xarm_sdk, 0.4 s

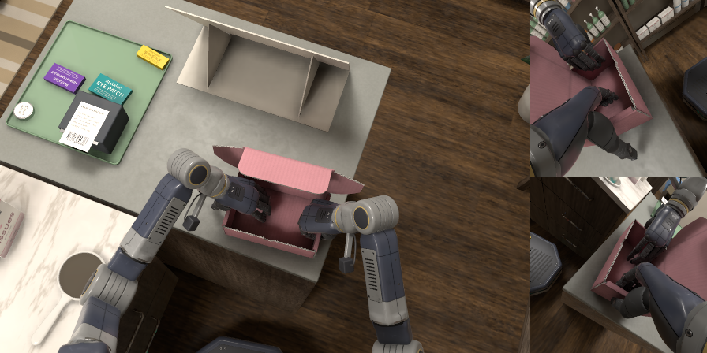R 485 -130 930, -1 -13 -99, 12 98 -13, 4, tips 16 38 123, 21 56 124, 4 57 123, -12 59 120, -28 59 108. L 511 61 906, 3 8 -100, 1 100 8, 96, tips 15 12 123, 21 -106 124, 3 -107 125, -12 -106 122, -28 -105 102. Base. Camera 190 -58 2096, 33 6 -94, 19 -98 0
right.set_servo_cartesian([485.4, -129.9, 930.0, -172.3, 0.5, 172.9])
right.set_gripper_position(33)
right.move_thumb(15.9, 37.8, 123.2)
right.move_index(21.2, 55.9, 124.4)
right.move_middle(3.9, 57.0, 122.8)
right.move_ring(-12.4, 58.9, 120.0)
right.move_little(-27.9, 58.6, 108.4)
left.set_servo_cartesian([511.1, 61.0, 906.5, 175.4, 1.7, 179.1])
left.set_gripper_position(850)
left.move_thumb(15.3, 12.4, 122.6)
left.move_index(21.1, -105.6, 123.9)
left.move_middle(3.4, -107.2, 125.0)
left.move_ring(-12.2, -106.4, 121.6)
left.move_little(-28.3, -104.5, 102.1)
base.move(0.0, 0.0, 0.0)

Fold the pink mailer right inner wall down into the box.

right.set_servo_cartesian([486.4, -131.5, 919.4, -166.8, 0.0, 172.9])
right.set_gripper_position(5)
right.move_thumb(20.8, 70.2, 106.5)
right.move_index(20.2, 39.6, 117.2)
right.move_middle(4.4, 50.7, 120.5)
right.move_ring(-12.4, 57.6, 119.9)
right.move_little(-26.9, 58.7, 108.4)
left.set_servo_cartesian([508.1, 63.7, 890.6, 171.7, 0.1, 178.7])
left.move_thumb(15.4, 12.4, 122.5)
left.move_index(21.1, -105.9, 124.1)
left.move_middle(5.8, -102.6, 128.0)
left.move_ring(-12.1, -106.6, 121.5)
left.move_little(-28.2, -104.6, 102.0)
base.move(0.0, -0.1, 0.0)
